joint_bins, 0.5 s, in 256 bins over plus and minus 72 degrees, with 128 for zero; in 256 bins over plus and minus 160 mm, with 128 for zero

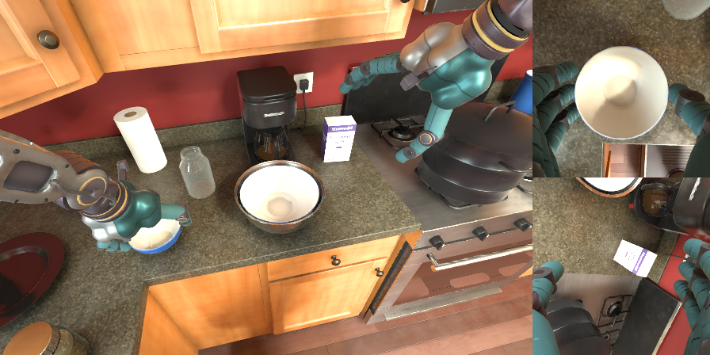R joints -28 17 -29 120 13 13 -38, 723 -153 323, 52 22 -83, 76 31 56, 185, tips 0 -108 232, 37 105 235, 0 106 235, -37 105 235. L joints 38 36 14 109 106 -13 -52, 720 472 75, 43 1 -90, 3 -100 1, 145, tips 0 90 232, 37 -77 235, 0 -84 235, -37 -79 235. Torso joints 223. Camera 227 211 644, 73 -11 -67, -19 -98 -5

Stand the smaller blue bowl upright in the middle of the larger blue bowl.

128 128 128 128 128 128 128 234 128 128 128 128 128 128 128 128 128 128 128 128 128 128 128 128 128 128 128 159 128 108 128 128 141 128 128 141 128 128 142 128 128
